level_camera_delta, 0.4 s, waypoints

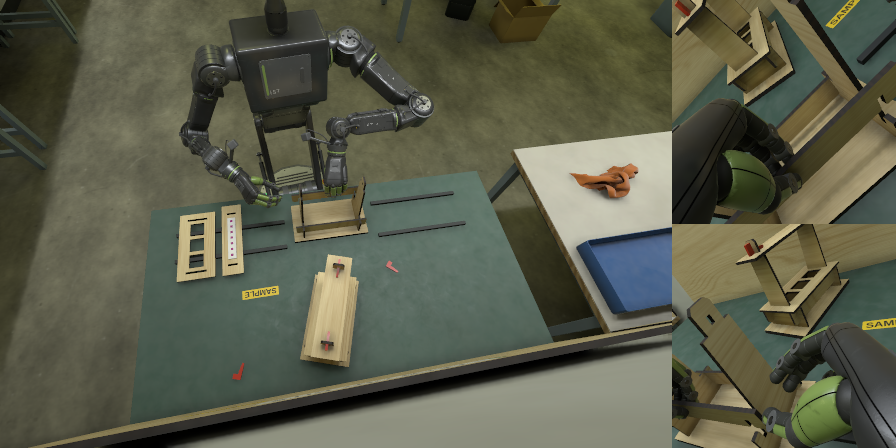R -161 896 559, 86 49 12, 16 -5 -99, 22, tips 15 28 124, 24 65 125, 6 65 126, -10 40 66, -22 39 60. L 16 932 595, 0 100 -7, 5 7 100, 0, tips 16 -38 124, 21 -55 125, 3 -52 125, -12 -49 121, -27 -50 109. Base. Camera 1050, 4 89 45, 100 -4 0

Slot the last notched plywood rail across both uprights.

R512522507504501499501t500500500i500500500m500500500r500500500l500500500 L501500499500500500500t500476490i499513494m501509495r500502499l499499500 B500500500
